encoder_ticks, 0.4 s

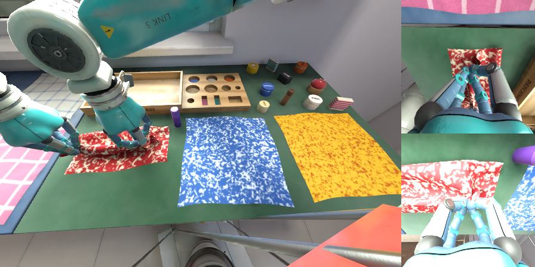R joints 67 6 -84 76 -112 78 58, 362 48 825, -2 -1 -100, -89 -46 2, 0, tips 0 -7 123, 5 0 116, 0 6 123, -9 0 122. L joints 60 46 -85 102 -112 71 98, 396 199 825, -2 1 -100, 89 45 -1, 3, tips 0 10 120, 4 0 127, 0 -6 128, -2 0 124. Torso joints 521. Base. Head -22 55. Camera 143 -27 1104, 53 -21 -82, -37 -93 0
2815,2113,1091,2913,775,2932,2705,0,0,-7,123,5,0,116,0,6,123,-9,0,122,2732,2571,1086,3204,778,2852,3162,3,0,10,120,4,0,127,0,-6,128,-2,0,124,521,0,0,2048,1798,2674

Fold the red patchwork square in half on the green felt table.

2806,2102,1073,2925,753,2928,2734,0,0,26,92,-21,0,90,0,-36,73,30,0,78,2707,2587,1074,3246,732,2838,3197,0,0,-16,98,-49,0,66,0,48,66,39,0,71,521,0,0,2048,1797,2672
